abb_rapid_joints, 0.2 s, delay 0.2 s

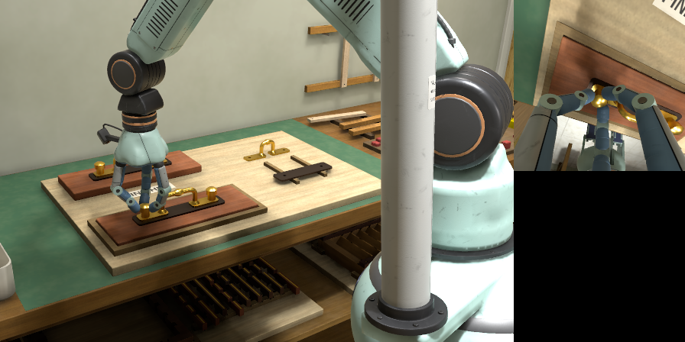R joints -16 38 99 -3 37 126, 484 146 68, 0 0 -100, -30 -95 0, 16, tips 0 -16 145, 15 4 146, -11 13 145. Torso joints 286. Base. Camera -360 732 575, 63 -66 -40, -72 -70 2
MoveAbsJ [-16.1,37.5,98.5,-3.0,37.1,125.8], vmax, fine, tool0;
g_MoveTo 15.6;
Set_thumb [0.0,-15.7,145.4];
Set_index [14.6,3.8,145.7];
Set_middle [-10.8,12.6,145.2];
Set_torso [285.6];
Set_base [0.0,0.0,0.0];

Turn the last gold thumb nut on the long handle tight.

MoveAbsJ [-16.3,37.1,99.0,-3.6,37.0,133.1], vmax, fine, tool0;
g_MoveTo 12.6;
Set_thumb [1.5,4.3,134.4];
Set_index [-19.1,6.2,126.6];
Set_middle [2.9,-19.2,126.9];
